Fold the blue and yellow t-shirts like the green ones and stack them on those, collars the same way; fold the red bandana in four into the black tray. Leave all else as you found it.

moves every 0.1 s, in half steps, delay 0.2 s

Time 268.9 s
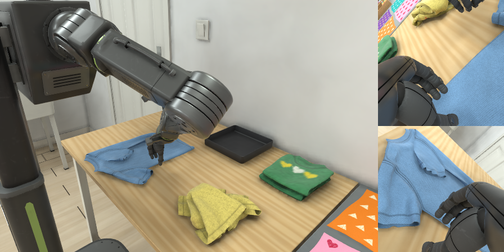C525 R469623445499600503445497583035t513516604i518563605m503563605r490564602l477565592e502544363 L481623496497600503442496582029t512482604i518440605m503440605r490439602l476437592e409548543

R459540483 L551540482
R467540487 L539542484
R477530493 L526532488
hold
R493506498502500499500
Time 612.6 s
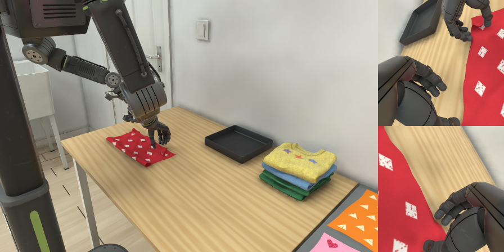C525 R466632491505600492546505589030t513518604i517561605m503561605r490561602l477563592e470553408 L442620522500600502402500519039t513486604i517435605m504435605r489434602l477433591e356541516

hold
hold
hold
hold
R503502497505500496500
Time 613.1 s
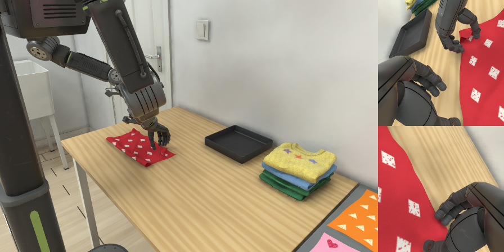C525 R466633490505600492546505589030t513518604i517561605m503561605r490561602l477563592e470553408 L443618521500600500406500533040t513487604i517434605m504434605r489434602l477433591e358539519

R507504496509500495500
R510506493515498493500
R513504494517498493500
R515504493513498494500
R517502495
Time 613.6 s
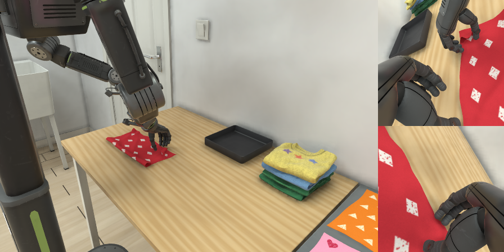C525 R467634490508600497545499589030t513518604i517561605m503561605r490561602l477563592e470553407 L443618521500600500406500533040t513487604i517434605m504434605r489434602l477433591e358539519

R521502493
R524500495
R525500494502500499500
R527500494
R527500494
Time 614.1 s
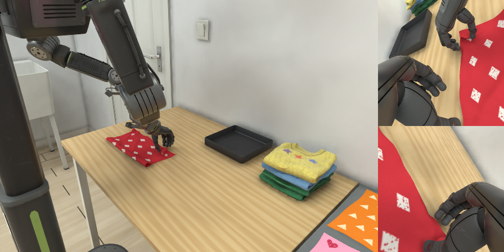C525 R470635489510599501545495589030t513518604i517561605m503561605r490561602l477563592e470553405 L443618521500600500406500533040t513487604i517434605m504434605r489434602l477433591e358539519

R527500494502500499500
R527500494
R527498494
R529498493
R530498495
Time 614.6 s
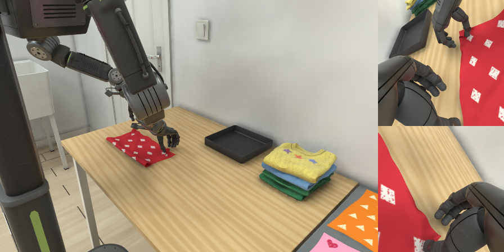C525 R476635489510599502545494589030t513518604i517561605m503561605r490561602l477563592e473553404 L443618521500600500406500533040t513487604i517434605m504434605r489434602l477433591e358539519

R530498495
R530500495
R529500493
R529500493
R527496494
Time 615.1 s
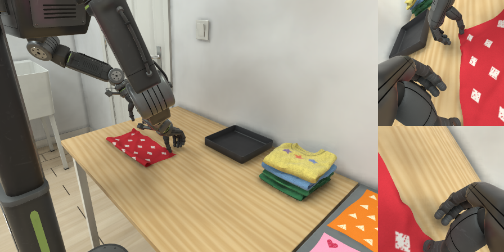C525 R482635488510599502545494589030t513518604i517561605m503561605r490561602l477563592e476552403 L443618521500600500406500533040t513487604i517434605m504434605r489434602l477433591e358539519

R525492494
R522484495e524490495
R517476495e526490490
R513470494e527490485
R509466495e522490485
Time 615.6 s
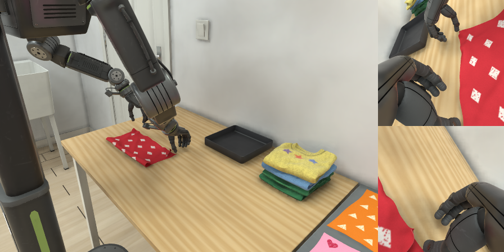C525 R487634487510599502545494589030t513518604i517561605m503561605r490561602l477563592e479551402 L443618521500600500406500533040t513487604i517434605m504434605r489434602l477433591e358539519

R507474496e517492488
R503484497
hold
hold
hold
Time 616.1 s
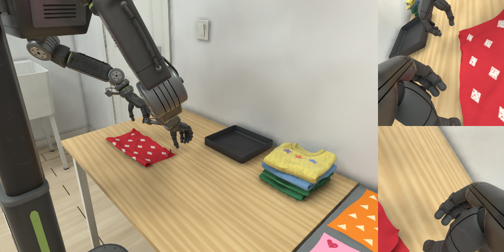C525 R489629486510599502545494589030t513518604i517561605m503561605r490561602l477563592e483549400 L443618521500600500406500533040t513487604i517434605m504434605r489434602l477433591e358539519

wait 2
R499498498
Re504506499 Le497508499
hold
R499498498e508516493 Le492516502
Re512520490 L499498498e491518505
Re515526489 Le488524508
Re517530488 Le486526510
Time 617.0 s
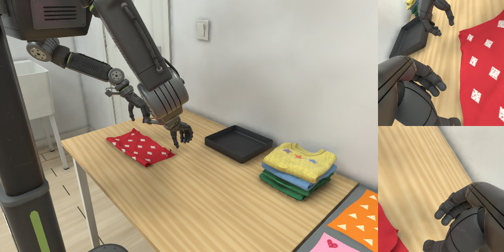C525 R489629486510599502545494589030t513518604i517561605m503561605r490561602l477563592e484550399 L443618521500600500406500533040t513487604i517434605m504434605r489434602l477433591e357540519

Re519534488 L499498498e485528513
Re519536488 Le485530513
R499498498e521538487 Le485532513
Re521540487 Le485534513
Re521542487 L499498498e486536515
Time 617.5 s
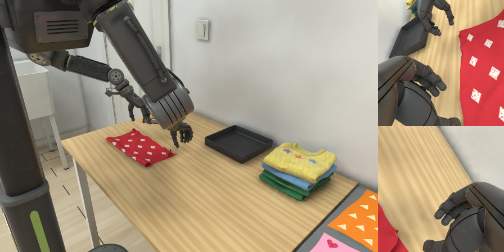C525 R489629486510599502545493589030t513518604i517561605m503561605r490561602l477563592e487556396 L443618521500600500405500533040t513487604i517434605m504434605r489434602l477433591e355545521

Re520544490 Le486536515
Re520544490 Le488536514
Re519544492 Le488536514
Re519544492 Le490536514
Re519544494 Le490536516
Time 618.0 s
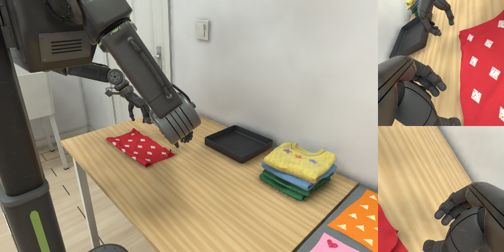C525 R489628486511599502545493589030t513518604i517561605m503561605r490561602l477563592e491564394 L443618521500600500405500533040t513487604i517434605m504434605r489434602l477433591e352552524

Re520544496 Le492538515
Re518544497 Le492538515
R499500498e518544498 Le494538514
Re516544499 Le494538514
Re516544499 Le494536514
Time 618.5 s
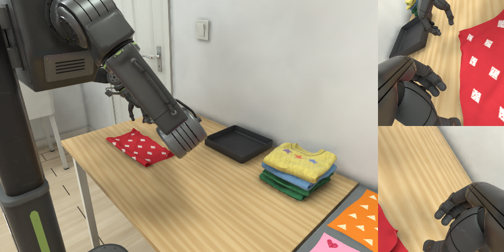C525 R489628486510599502545493589030t513518604i517561605m503561605r490561602l477563592e494573392 L443618521500600500405500533040t513487604i517434605m504434605r489434602l477433591e349559527

R499500498e515540502 Le495534512
Re511534503 L499500498e497528511
Re509526501 Le499522509
Re507520502 Le500518506
hold
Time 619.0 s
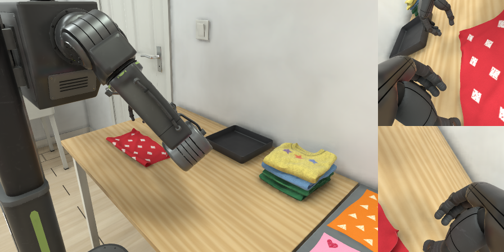C525 R489629486510599502545493589030t513518604i517561605m503561605r490561602l477563592e497581392 L443618521500600500405500533040t513487604i517434605m504434605r489434602l477433591e348565529

hold
hold
hold
R484496495501488502500t500499500i500501500m500501500r500501500l500501500 L502504493500506500500
R468490491499476503500t500498500m500502500r500502500l500502500 L507506487500510500500
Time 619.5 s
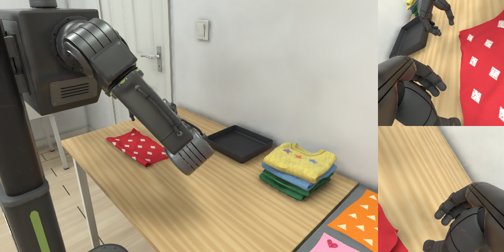C525 R489629486510599502545494589030t513518604i517561605m503561605r490561602l477563592e498583392 L443618521500600500405500533040t513487604i517434605m504434605r489434602l477433591e348567530

R456486486497466505500 L510506484500514500500
R452484486496460508500t500498500i500502500m500502500r500502500l500502500 L512506484500516500500
R449484484496460508500l500502500 L512506484500516500500
R449484484496460508500t500498500i500502500m500502500r500502500l500502500 L512506484500516500500
R450482486496460508500 L511506482499516498500
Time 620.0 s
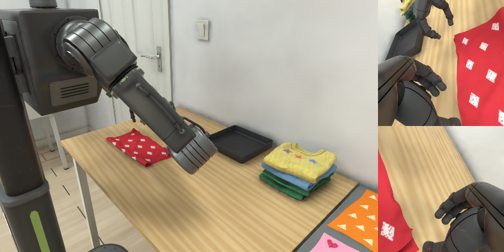C525 R482627485508600502528496596034t513516604i517563605m503563605r489563602l477565592e500582391 L444619519500600500408500540040t513487604i517434605m504434605r489434602l477433591e350569530

R448484487496458508500t500497500i500502500m500502500r500502500l500502500 L512506484501516497500
R448486489497458509500 L510506484502516499500
R445488490497458509500 L510506484500516500500
R444490494499460504500 L512506484500518500500
R441494499501460502500 L512506484500516500500
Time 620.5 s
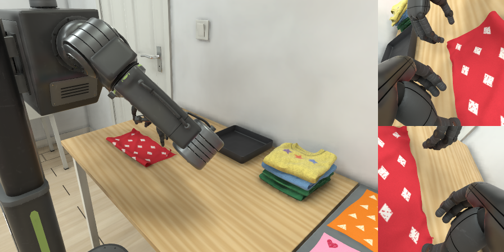C525 R473624483503600501504499600039t513513604i518565605m503565605r489565602l477567592e503578391 L446620516500600500413500548040t513487604i517434605m504434605r489434602l477433591e354571530

R438498502501460497500 L512506484500516500500
R435500506501460497500 L511506482500516500500
R435502507501460497500 L511506482500516500500
R434502510501460497500e503502549 L510506484500516500500
R434504510501458497500 L510506484500516500500
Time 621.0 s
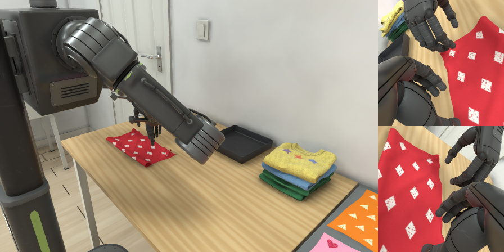C525 R460623483502600501474499597040t512513604i518565605m503565605r489566602l477567592e504577395 L449622513500600500419500559040t513487604i517434605m504434605r489434602l477433591e358573530

R434504510501458497500 L512506484500516500500
R434504510501458497500 L512506484500516500500
R438504509503460495500 L511506482502518499500
R440506510503460495500 L510508484502516499500
R446508508503462497500 L510510484500516500500
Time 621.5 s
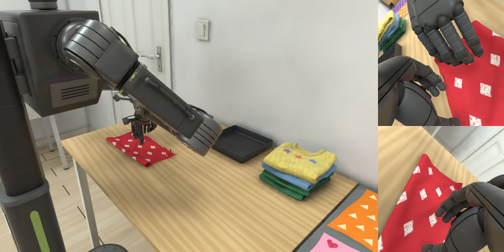C525 R448624486504600503448499586040t512513604i518565605m503565605r489566602l477567592e504578405 L451624510500600500426500567040t513487604i517434605m504434605r489434602l477433591e362575530

R455514510501472497500 L510514486
R465516509 L509518487
R473520508 L507522489
R479524507 L507526489
R485526507 L507528489
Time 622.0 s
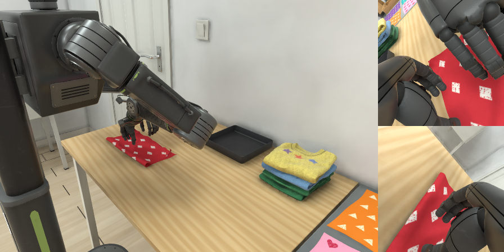C525 R439626488505600505432500574040t512513604i518565605m503565605r489566602l477567592e502578413 L453626507500600500432500573040t513487604i517434605m504434605r489434602l477433591e366577530

R489526505 L505528490
R493520504 L504520492
L503510495
hold
hold
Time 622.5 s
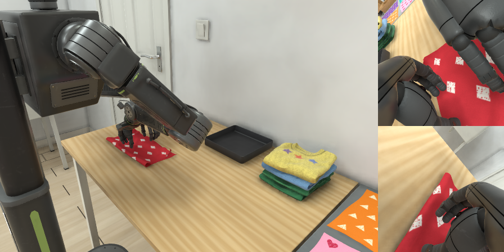C525 R436631490505600505432500573040t512513604i518565605m503565605r489566602l477567592e499581415 L454631506500600500432500573040t513487604i517434605m504434605r489434602l477433591e367579528

hold
R499506498 L499506498
R499514498 L499514498
R499520498 L499520498
R499522498 L499522498
R501518497 L499520498
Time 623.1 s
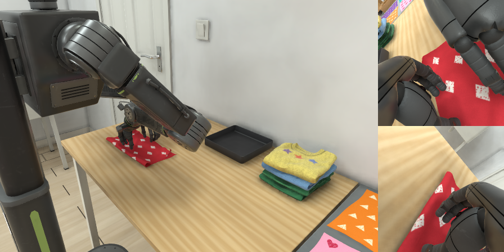C525 R436633490505600505432500573040t512513604i518565605m503565605r489566602l477567592e498581415 L455633506500600500432500573040t513487604i517434605m504434605r489434602l477433591e368579527

R499514498 L499514498
R499510498 L499510498
R499510498 L499508498
L499506498
hold
